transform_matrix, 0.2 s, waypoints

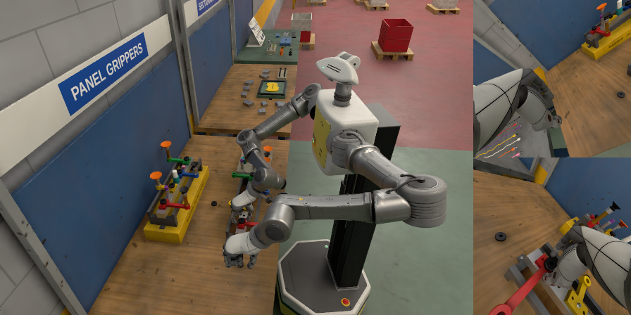R 483 176 111, 0 -1 -100, 99 15 0, 25, tips 14 22 134, 16 80 136, 7 47 77, -11 43 70. L 502 552 332, 0 0 -100, -98 20 0, 26, tips 14 -21 134, 16 -80 136, 7 -47 80, -11 -44 71. Base. Camera 499 1126 1134, -1 -81 -58, -100 5 -5
right matrix: -0.148 0.989 0.002 0.483 0.989 0.148 -0.010 0.176 -0.010 0.000 -1.000 0.111; gripper: 0.025; thumb: 0.014 0.022 0.134; index: 0.016 0.080 0.136; middle: 0.007 0.047 0.077; ring: -0.011 0.043 0.070
left matrix: -0.201 -0.980 0.000 0.502 -0.980 0.201 0.000 0.552 0.000 0.000 -1.000 0.332; gripper: 0.026; thumb: 0.014 -0.021 0.134; index: 0.016 -0.080 0.136; middle: 0.007 -0.047 0.080; ring: -0.011 -0.044 0.071
base: 0.000 0.000 0.000

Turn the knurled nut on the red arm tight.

right matrix: -0.736 0.677 0.000 0.483 0.677 0.736 -0.011 0.175 -0.007 -0.008 -1.000 0.112; gripper: 0.024; index: 0.017 0.079 0.136; middle: 0.007 0.047 0.080
left matrix: -0.201 -0.980 -0.001 0.503 -0.980 0.201 0.001 0.551 -0.001 0.001 -1.000 0.332
